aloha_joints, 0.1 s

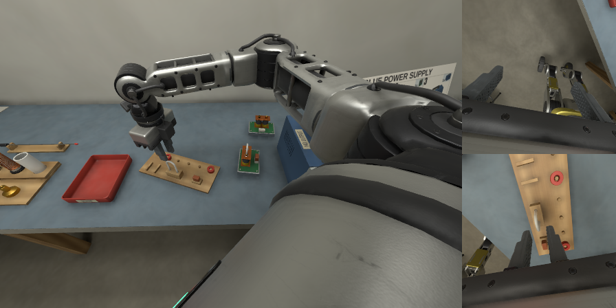R joints 86 35 -91 96 -94 87 33, 461 -134 123, 0 0 -100, 47 -88 0, 25. L joints -9 123 27 121 126 -86 41, 324 291 314, 0 0 -100, 0 -100 0, 110. Torso joints 474. Base. Head -43 49. Camera 97 -53 484, 48 -45 -75, -69 -73 0
[-0.161, 2.148, 0.479, 2.117, 2.197, -1.494, 0.713, 1.00, 1.497, 0.607, -1.590, 1.673, -1.637, 1.521, 0.577, 0.22, 0.474, 0.000, 0.000, 0.000, -0.757, 0.854]

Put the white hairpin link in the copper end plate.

[-0.161, 2.148, 0.479, 2.118, 2.196, -1.493, 0.713, 1.00, 1.483, 0.590, -1.597, 1.664, -1.651, 1.505, 0.585, 0.25, 0.474, 0.000, 0.000, 0.000, -0.756, 0.854]
